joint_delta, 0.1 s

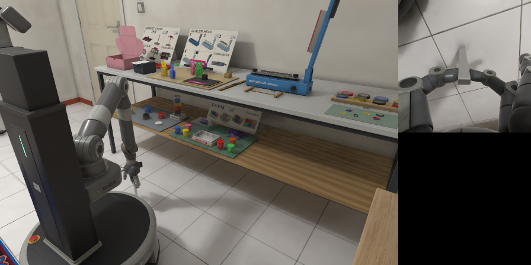R joints -24 58 2 119 -12 2 -30, 431 186 171, 1 2 -100, 40 92 3, 14, tips 0 -21 157, 30 106 171, 0 16 159, -30 106 170. Torso joints 281. Base. Camera -482 -962 1211, 74 52 -43, 57 -82 -2

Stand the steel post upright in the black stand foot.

R504478503512496512497487t500511494i500494503m500481489r500492505 B500500500
